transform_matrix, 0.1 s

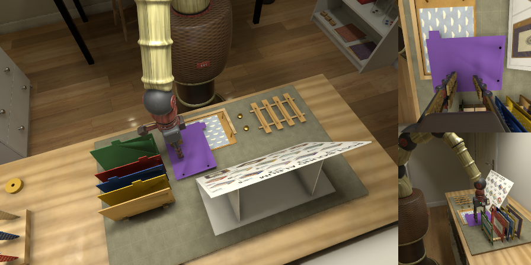R 576 -206 45, 0 7 -100, 100 4 0, 44. Base. Camera 1005 -221 831, -51 11 -85, 28 96 -4
matrix: -0.038 0.999 0.002 0.576 0.997 0.038 0.068 -0.206 0.068 0.005 -0.998 0.045; gripper: 0.044
base: 0.000 0.000 0.000

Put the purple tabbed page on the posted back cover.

matrix: -0.036 0.999 0.002 0.563 0.997 0.036 0.070 -0.206 0.070 0.004 -0.998 0.043
